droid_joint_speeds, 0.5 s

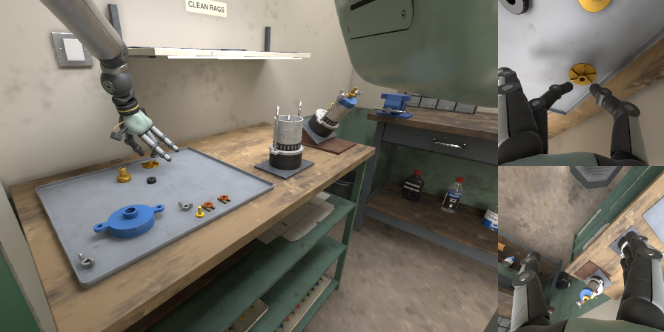R joints 141 36 -123 120 -70 34 79, 449 -183 363, 0 0 -100, 0 100 0, 126, tips 0 -75 145, 23 74 147, 0 74 147, -23 74 147. L joints 89 60 -123 67 -42 14 -4, 605 534 54, 27 -9 -96, 31 95 -1, 25, tips 0 23 145, 23 -98 133, 0 -20 147, -23 -101 131. Torso joints 832. Base. Camera -153 219 343, 92 -2 -40, -2 -100 2

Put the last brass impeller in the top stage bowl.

[0.00, 0.00, 0.00, 0.00, 0.00, 0.00, 0.00, 0.00, 0.000, 0.000, 0.000, 0.000, 0.000, 0.000, 0.000, 0.000, 0.000, 0.000, 0.000, 0.000, -0.15, -0.12, 0.02, -0.18, 0.10, 0.05, 0.01, 0.80, 0.000, 0.000, 0.000, 0.000, 0.000, 0.000, 0.000, 0.000, 0.000, 0.000, 0.000, 0.000, 0.000, 0.000, 0.000, 0.000]
